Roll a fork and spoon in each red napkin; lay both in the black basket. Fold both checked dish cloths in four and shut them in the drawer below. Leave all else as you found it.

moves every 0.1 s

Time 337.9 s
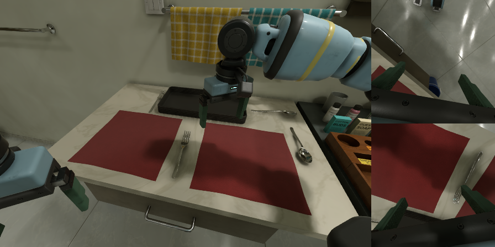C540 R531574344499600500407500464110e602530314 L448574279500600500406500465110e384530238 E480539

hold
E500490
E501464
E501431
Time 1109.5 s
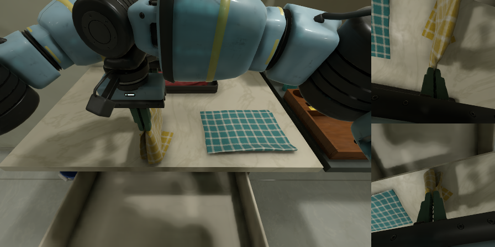C546 R482572317500600507400500500004e557523296 L483572357500600499400500499002e435534298 E500545

R510513499500500502500 L510512500500501502500
R512514500500500503500 L512514500500500503500
R512514500 L512514500
R512514500500500502500 L512514500500500502500
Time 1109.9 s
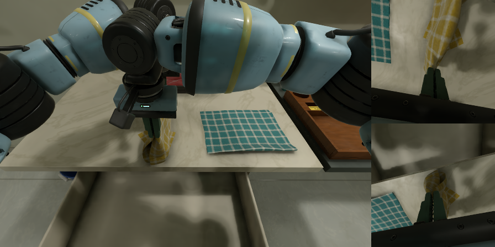C546 R487577317497600507400497500004e564527298 L487578356497600499400497500002e439536299 E500545

R513513500500500502500 L512513500500500503500
R513513500500500502500e520506501 L513514499
R513514499500499503500e518505501 L514514499500500502500
R513514499 L513514500500500502500
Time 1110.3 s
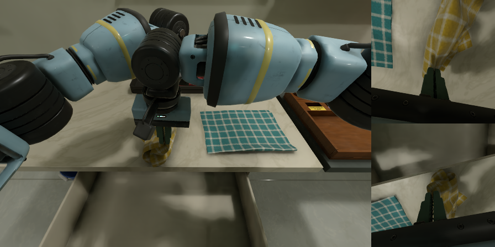C546 R493584317493599507400493499004e572530298 L493585356493600499400493500002e446538299 E500545

R514514499500500502500 L513513500500500503500
R513513500500500502500 L513513499
R513513499500500503500 L513514499501500502500
R512513499 L513513499501500502500
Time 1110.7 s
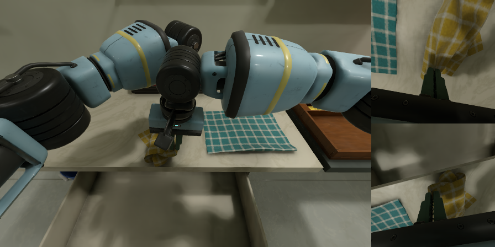C546 R499590317489599507401489499004e580534298 L499591356489599500401489500002e453541299 E500545

R513513499500500502500 L513512499500500502500
R513512499500500502500 L513512499500500503500
R513512498500500503500 L513512499500500503500
R512512498 L513512498500500502500
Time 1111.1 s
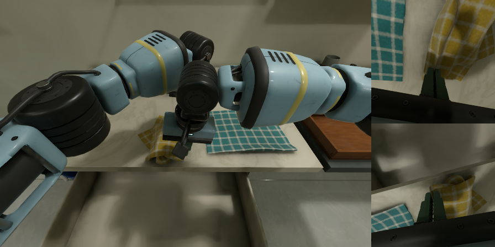C546 R504595316486599507401486499004e587538297 L505596355486599499401486500002e461543297 E500545

R512512499500500502500 L512512498500500502500
R512512499499499503500 L512512499500500502500
R512511499 L511510499500500502500
R508506499500500501500
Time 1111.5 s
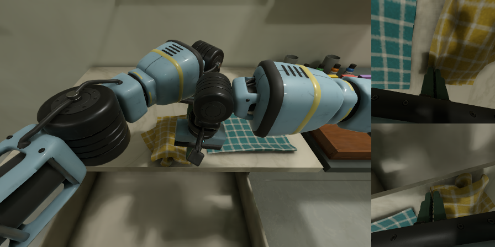C546 R509600316483598506401483499004e594542296 L509600355483598499402483500002e470545295 E500545

L501501500
hold
hold
hold
